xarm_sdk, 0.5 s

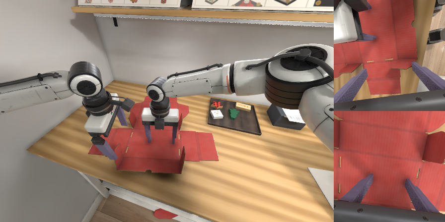R 495 23 15, 0 0 -100, -6 -100 0, 92. L 446 177 92, 12 -1 -99, -99 5 -12, 128. Base. Head 0 42. Camera 151 0 492, 75 0 -67, 0 -100 0
right.set_servo_cartesian([494.5, 23.0, 14.8, -180.0, -0.2, -3.3])
right.set_gripper_position(608)
left.set_servo_cartesian([446.5, 176.9, 91.7, -173.4, -0.1, -93.1])
left.set_gripper_position(850)
base.move(0.0, 0.0, 0.0)
head.move(0.0, 42.0)

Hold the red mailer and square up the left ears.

right.set_servo_cartesian([494.4, 22.0, 3.9, -180.0, 0.0, -3.3])
left.set_servo_cartesian([497.0, 174.4, 97.9, -171.9, 0.1, -93.2])
base.move(0.1, -0.1, 0.0)
head.move(0.2, 41.9)
